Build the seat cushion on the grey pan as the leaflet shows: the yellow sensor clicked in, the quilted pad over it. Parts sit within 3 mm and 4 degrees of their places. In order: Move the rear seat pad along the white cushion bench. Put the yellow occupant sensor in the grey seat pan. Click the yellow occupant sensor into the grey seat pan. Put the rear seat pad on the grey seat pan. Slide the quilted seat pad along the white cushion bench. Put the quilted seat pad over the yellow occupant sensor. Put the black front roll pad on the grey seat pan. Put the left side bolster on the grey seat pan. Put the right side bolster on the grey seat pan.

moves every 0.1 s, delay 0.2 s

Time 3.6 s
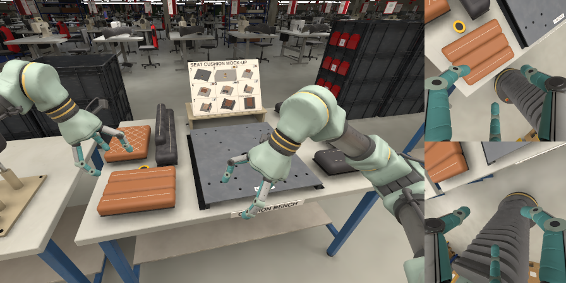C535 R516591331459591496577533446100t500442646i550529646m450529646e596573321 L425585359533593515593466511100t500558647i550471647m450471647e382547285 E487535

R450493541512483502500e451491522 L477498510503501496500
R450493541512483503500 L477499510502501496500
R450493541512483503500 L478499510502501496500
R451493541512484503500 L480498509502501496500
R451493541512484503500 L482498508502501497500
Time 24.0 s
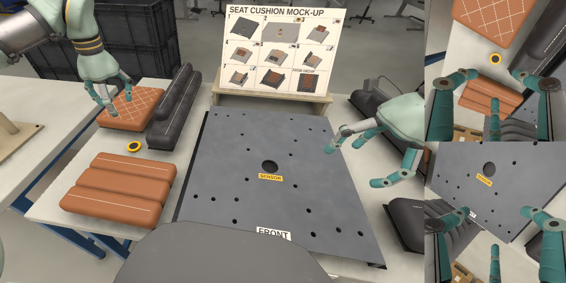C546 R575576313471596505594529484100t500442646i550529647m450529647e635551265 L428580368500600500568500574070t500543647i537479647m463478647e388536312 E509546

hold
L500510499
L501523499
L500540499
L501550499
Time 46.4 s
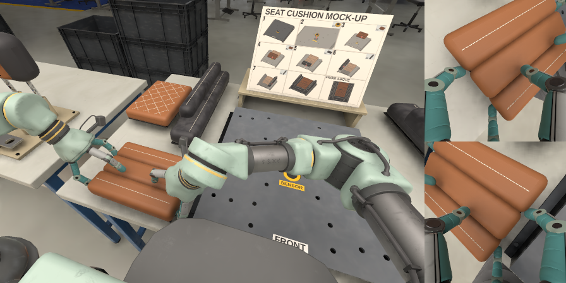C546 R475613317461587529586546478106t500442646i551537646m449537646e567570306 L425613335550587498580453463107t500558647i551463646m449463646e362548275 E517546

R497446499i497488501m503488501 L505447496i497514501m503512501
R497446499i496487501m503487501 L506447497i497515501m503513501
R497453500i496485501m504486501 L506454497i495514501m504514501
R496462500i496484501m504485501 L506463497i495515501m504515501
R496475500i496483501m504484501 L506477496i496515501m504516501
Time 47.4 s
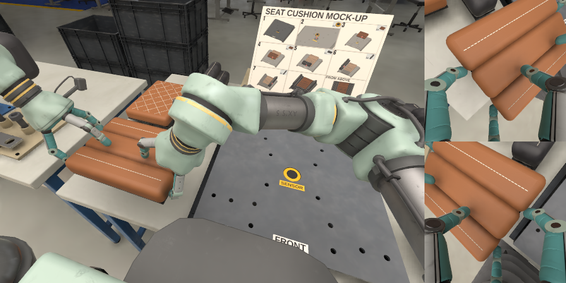C546 R475587317462588529586545477104t500442646i551534646m449534646e566551308 L425587335549587499581454463105t500558647i550466646m448466646e362546275 E517546

R505497505i496479500m505479500 L518498500i496520500m506522500
R516496510i496478500m504479500 L530498504i496520500m506522500
R530496516i496478499m504478499e533510494 L545498510i496521499m507523499
R541496520i495478499e543513490 L556498513i496522499m507523499e517518546
R548497523i495477499m504478499 L564498516499501497500m507524499e523519554
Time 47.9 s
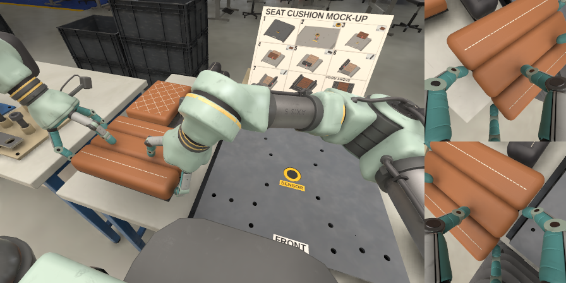C546 R482587319462588529586545477102t500442646i551532647m450532646e572551307 L430587338549587499581454463104t500558647i550467646m448467646e364548281 E517546

R552495525503498503500m504478499 L568496518i496523499m507524499e528513556
R553497525i495477499m505477499 L570498518m508524499e534515558
R554497526 L571498518499501497500i496523499m508525499
R553497526502498503500i495476498m505477499 L571498518i496523499m508525499
R554497526m505476499 L571498518500500497500i496524499m508526499
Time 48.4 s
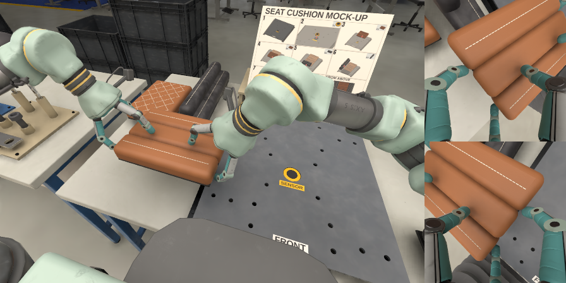C546 R506587328462588529586545477102t500442646i551531647m449531646e594555299 L454587347549587499581454463103t500558647i551469646m449468646e375555303 E517546

R553496526 L571499518
R553496526i494475498 L571498518i495524498m508526498
R553496525 L572498519m508526498
R553497525503497503500m505475498 L572497519m508527498
R552497525 L572498518
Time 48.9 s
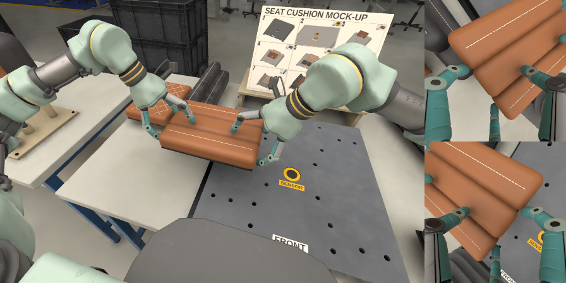C546 R532586339462588529586545477101t500442646i551530646m449531646e612555287 L479587357548588500582455465102t500558647i551471646m450469647e394558323 E517546

R552497525 L572497518i494523498
R551497525m506475498 L572498517m508527498
R551497525 L572497518500501496500
R551497525i494476499 L572497517
R551497525i494476499 L572497517i493522498
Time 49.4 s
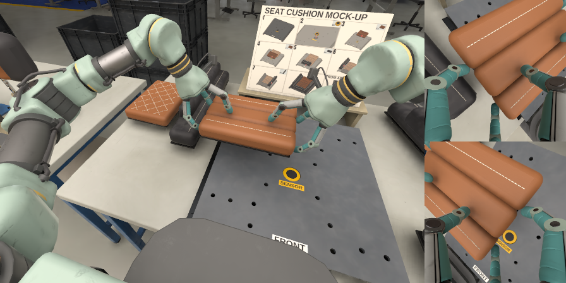C546 R559586349461588529587545479101t500442646i551529646m449529646e621554277 L505587367548588500582455465101t500558647i551472646m450471647e418557336 E517546

R550497525502497503500i494476499 L572497517500501497500i493521499
R549497525m507476499 L572497517
R545497523 L569497515
R540497521 L564497513i493520499
R533501519i494478498m507478498 L557500511
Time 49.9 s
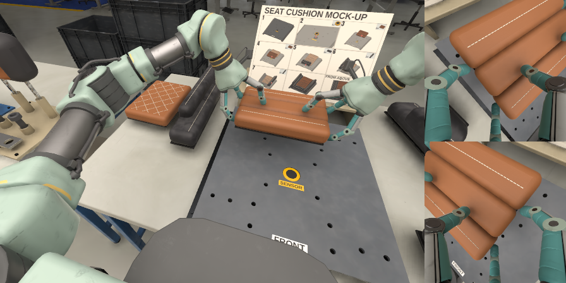C546 R585586359461587529587546480099t500442646i550527647m449527647e623551275 L531587378548588500582455465100t500558647i551473646m449472647e444553341 E517546

R525506517i494479498m507479498 L550506508i493519499
R513518512m508480498 L538518503i493518499m509524497
R501529508i494480498 L527529498
R491534504i494481499m508481499 L517534494i493517499
R486529503 L512530493m509522497
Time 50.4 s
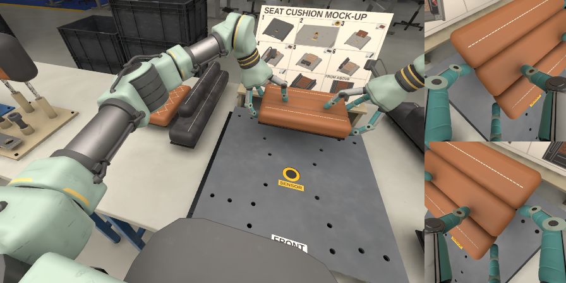C546 R601593365461587529587545480099t500442646i551527647m449526647e620551278 L546593384548588501582455465100t500558647i551474647m449473647e463554340 E517546

R484517501i493482499m507482499 L510518492i492516499m510522498
R484507501 Li492515500
Ri493482499m508483499 L510499491m510521498
Ri493483499
Rm508484499 Li492514499
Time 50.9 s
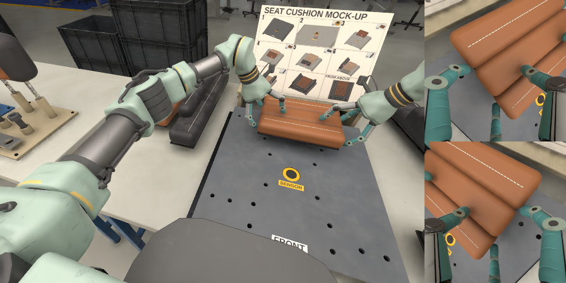C546 R601601365461587530587545480099t500442646i551527647m449527647e620556277 L547602384548588501582455465100t500558647i551473647m449473646e463559339 E517546

L509497492
R483501501i492484499 L508500490498500497500i492513499m510520498
R482505500501497504500m507484499 L506504488m511520499
R482508499i492484499m507485499 L506507488
R483509500 L507509490i492512500m511520499
R484509501i492485498 L508509492i492513500
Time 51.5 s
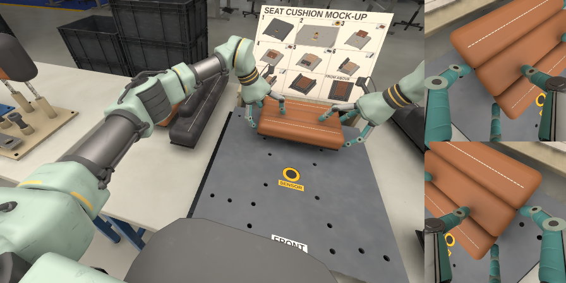C546 R601603365461587529587546480100t500442646i551528647m450528647e620558277 L546603383548588501582455465100t500558647i550472647m449472646e461561340 E517546

R485510501 L508510492i492513500
R485512501 L508511493m512520499
R486512501i492484499m508484499 L508512493i492513500
R486508501 L508508493499500498500i492512500
Rm509485500
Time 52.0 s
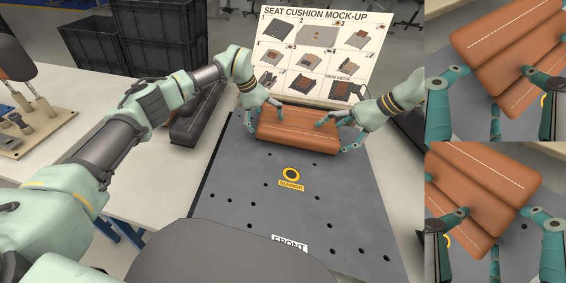C546 R600609365460587529587546481100t500442646i551529646m449528646e620561277 L546609383548587501582455466100t500558647i550472647m449471647e461564339 E517546

Ri492485500
L509499493
hold
R487498501m508485500 L507499494t500501500i494510500m510518499
R493497499i491485500 L498497496
R500495497 L489493499i494509500
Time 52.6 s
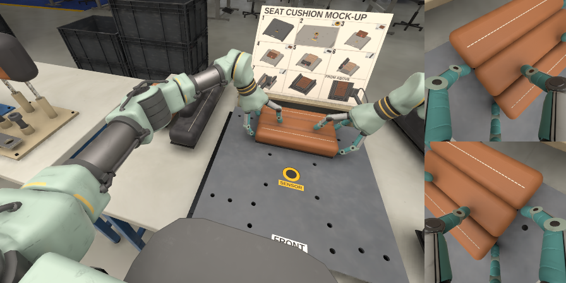C546 R600611365460587529587546481100t500442646i551529646m450529646e620562277 L546611383548588501583456466100t500558647i550472647m450472647e462565339 E517546

R507490495 L486479501t500501500m509517499e489497501
R509481494m507490500 L487462501i496504500m506513499
R507469495501499501500i496492500m503493500 L491445500i503495500m501508499
R504459496i500496500m499501500 L494436499i506491500m498503500
R501452498i504508500m495511500 L490435500500497498500i506492500m494490501
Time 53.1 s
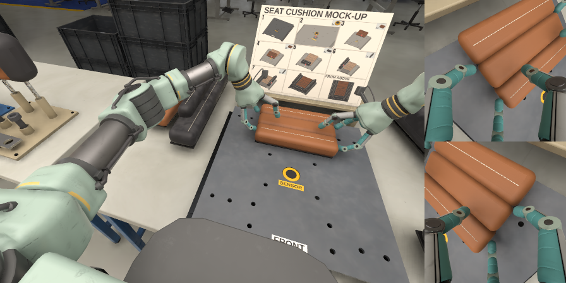C546 R603606364458586529586548482084t500442646i543515647m457515647e621559276 L542601383550587500582453465087t500560647i545479647m457487646e457561340 E517546

R499450498i506513500m494513500 L481440501500493497500i504495500m492486501
R496449496i506513500m495510500 L463456502501486494500m494486500
R492451493499500500500e496478503 L447473503501481492500m496491499
R484458484 L435489504501476490500
R475468476498500500500 L432496504501475489500e427527488
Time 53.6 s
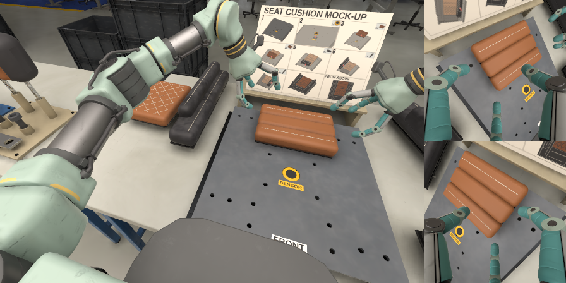C546 R603586363458586529586548483098t500442646i549528647m451528647e621548276 L532579385554584508583449476102t500560647i551471647m449473647e444551341 E517546

R469482469497500500500 L432499504502474489500e431529483
R466491466497500501500 L434499503502475490500m500499500e437528479
R465497464497500501500 L434499504502474490500e441521476
R465499464497500501500 L434499504501474490500e445519473
R465499464497500501500 L433500504501474490500e445515469
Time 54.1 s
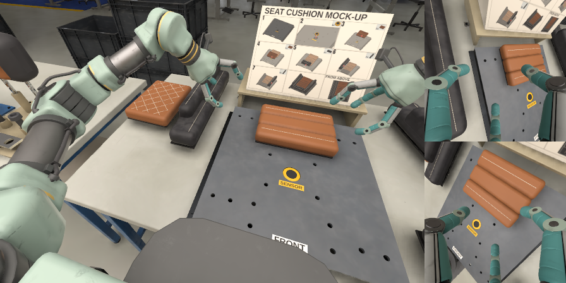C546 R591578351458587526586548481099t500442646i550529647m450528647e627548269 L504578388559574532577436506103t500559647i551471647m449470646e414562334 E517546

R464499464497500501500 L433500504501475490500e449514467
R465499464497500501500 L434500504502475490500
R464499464497500501500 L435499505502475490500
R465499464497500501500 L435499505502474490500
R465500464497500501500 L435499505502474489500
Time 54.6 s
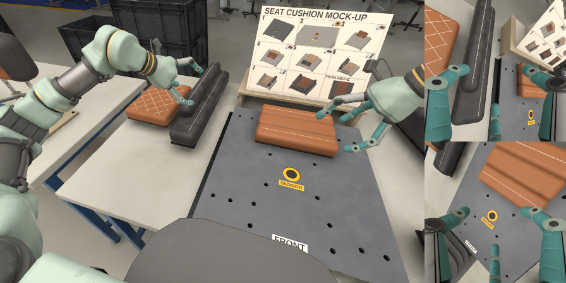C546 R576578336457587523585548478099t500442646i550529647m450528647e631550263 L475578391553564555559425531103t500559647i551471647m449470646e392567320 E517546

R465499464497500501500 L435500504502474489500
R465499464496500501500 L436501504502474490500
R465499464 L438509504501475491500
R465499464497499501500 L444520504501478491500
R466499464497499501500 L458538503501483493500
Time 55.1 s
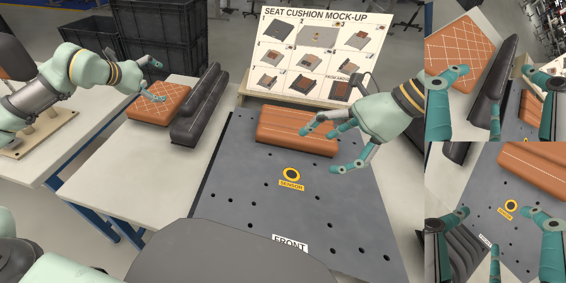C546 R561578321456588519585547476099t500442646i550529647m450528647e632552263 L447579395537556575531417547103t500559647i551471647m449470646e376567304 E517546

R467499465497500501500 L473551502501489496500
R470499469497500501500 L487558500
R475501473497500501500 L495556500
R482504480 L500548499500499500500
R488507486 L501537498
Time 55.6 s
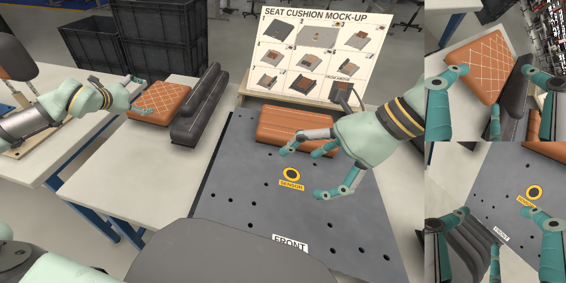C546 R547578308455588516584547474099t500442646i550529647m450528647e630553266 L434599396528553580518415550103t500560647i551471647m449470646e372570295 E517546

R494507492 L501521498
hold
hold
R501499499
hold
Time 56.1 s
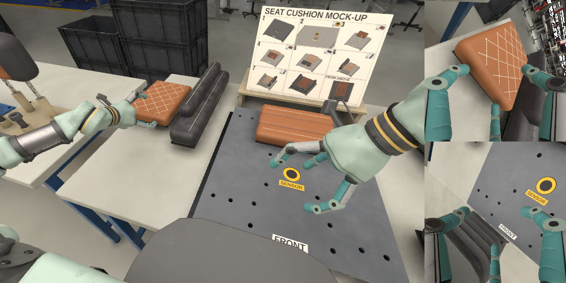C546 R544581304455588515584547474099t500442646i550529647m450528647e629554268 L434610396527553580517415550103t500560647i551471647m449470646e373575295 E517546

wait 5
L500508499500501500500
L500518499
L501526499e504512500
L501525501
L504517506
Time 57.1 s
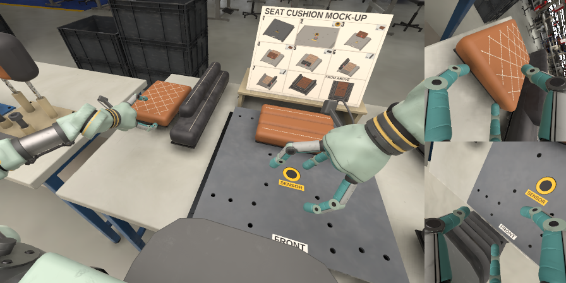C546 R544581304455588515584547474099t500442646i550529647m450528647e629554268 L434615396528553580518415550103t500560647i551471647m449470646e373577295 E517546

L506508512
L507501516
L507498517
L505498512
hold
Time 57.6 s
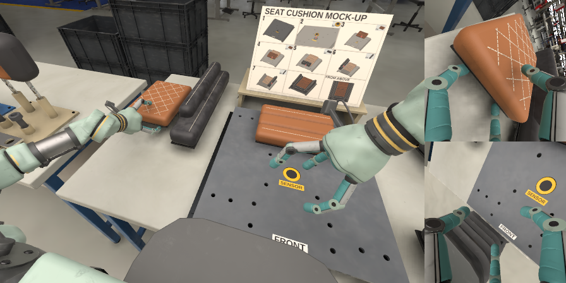C546 R544581304455588515584547474099t500442646i550529647m450528647e629554268 L436620401528553580518415550103t500560647i551471647m449470646e377582298 E517546

L500497501501500500500
Li500500499
hold
Lt500495500i498502499m504503500
L501498498t500488500i490506500m511507500
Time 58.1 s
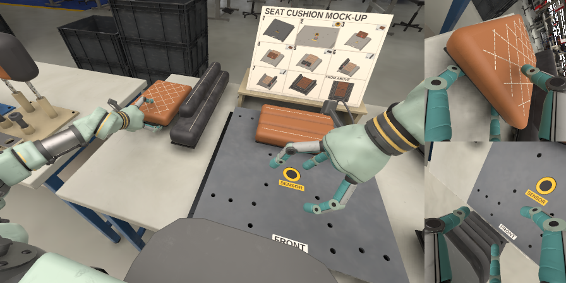C546 R544581304455588515584547474099t500442646i550529647m450528647e629554268 L437620403528553580518415550104t500559647i551470646m449470646e378583299 E517546

Li489507500
Lt500492500i489507500m511507500
Lt500506500i496503500m504503500
Lt500508500i496503500m504503500
Li496503500m504503500
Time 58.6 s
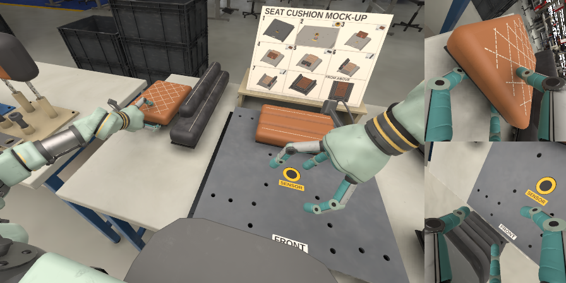C546 R544581304455588515584547474099t500442646i550529647m450528647e629554268 L437620403528553580518415550082t500551647i541475646m460476646e378583299 E517546

Lt500500499i500501500m500501500
Lt500487499i488508498m512508498
Lt500475497i475515493m525515492
Lt500468493i465521485m535521485
Lt500473494i477516490m523516490
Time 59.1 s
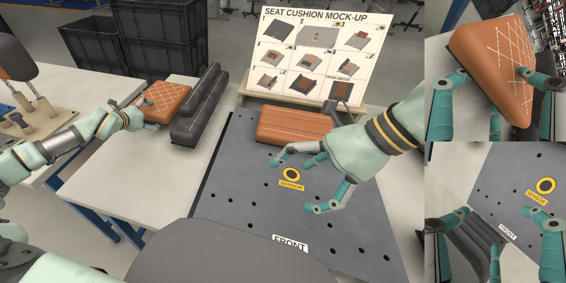C546 R544581304455588515584547474099t500442646i550529647m450528647e629554267 L437619403528553580518415549066t500550646i531480645m470481645e378583299 E517546

L500500496t500471494i484514493m516514493
L496501488t500477497i495510498m505510498
L492500476t500483498i501506500m499506500
L487500463498501501500t500488500i507503502m494503502
L484499454t500490500i508502502m492503502
